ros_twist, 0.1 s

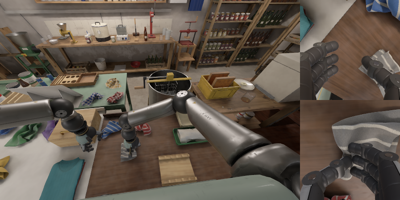R 385 81 46, 1 1 -100, -2 100 1, 0, tips 0 -6 142, 23 6 144, 0 11 146, -23 6 144. L 396 297 167, -1 0 -100, 64 -77 -1, 38, tips 0 28 145, 23 -27 147, 0 -27 147, -23 -27 147. Base. Camera 135 -6 776, 68 -8 -73, -11 -99 0

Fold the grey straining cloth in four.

right_twist: {linear: {x: 0.004, y: -0.006, z: 0.072}, angular: {x: -0.02, y: 0.00, z: -0.04}}
right_gripper: {position: 0.000}
right_thumb: {thumb_x: 0.000, thumb_y: 0.012, thumb_z: -0.002}
right_index: {index_x: 0.000, index_y: 0.000, index_z: 0.000}
right_middle: {middle_x: 0.000, middle_y: 0.000, middle_z: 0.000}
right_ring: {ring_x: 0.000, ring_y: 0.000, ring_z: 0.000}
left_twist: {linear: {x: 0.000, y: 0.000, z: 0.000}, angular: {x: 0.00, y: 0.00, z: 0.00}}
left_gripper: {position: 0.038}
left_thumb: {thumb_x: 0.000, thumb_y: 0.000, thumb_z: 0.000}
left_index: {index_x: 0.000, index_y: 0.000, index_z: 0.000}
left_middle: {middle_x: 0.000, middle_y: 0.000, middle_z: 0.000}
left_ring: {ring_x: 0.000, ring_y: 0.000, ring_z: 0.000}
cmd_vel: {linear: {x: 0.000, y: 0.000}, angular: {z: 0.00}}
